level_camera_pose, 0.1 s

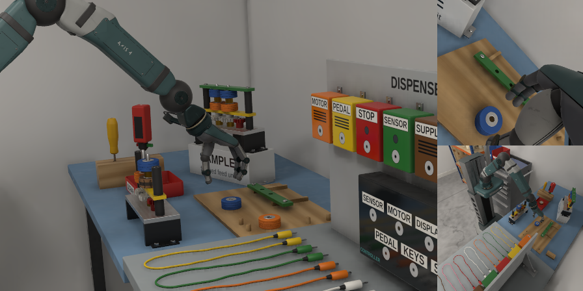R -14 410 1632, -1 100 0, 92 1 40, 60, tips 15 9 124, 21 84 125, 4 84 125. Base. Camera 1320, -1 20 98, 100 6 0
R496602658499600500592501540060t500500500i500500500m500500500 B500500500

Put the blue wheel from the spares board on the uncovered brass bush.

R500609659500600500592500540060
